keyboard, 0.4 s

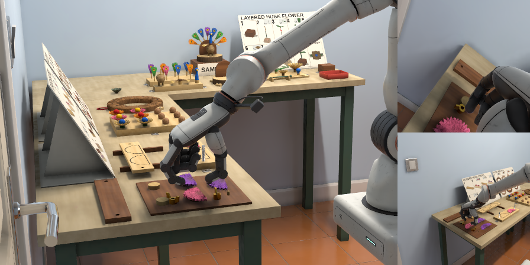R -23 524 1465, -2 100 0, -97 -2 -24, 27, tips 24 32 155, 24 100 156, 9 61 105, -14 57 93, -30 55 85. Base. Camera 562, -1 26 97, 100 3 0

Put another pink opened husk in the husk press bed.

> a3 f15 w1 e5
